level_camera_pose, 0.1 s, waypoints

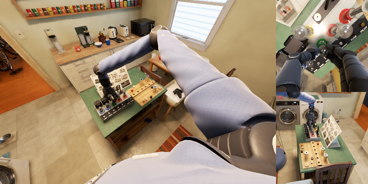R -247 743 537, 3 100 0, 99 -3 -17, 15, tips 0 -18 175, 15 19 178, -15 18 177. Base. Head -17 49. Camera 1722, 1 76 65, 100 -1 0
R438686384503600500599497483015t500500500i500500500m500500500 B500500500 E500500

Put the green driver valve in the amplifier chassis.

R438688384503600500599497484001t500527487i500474488m500477490 E501500
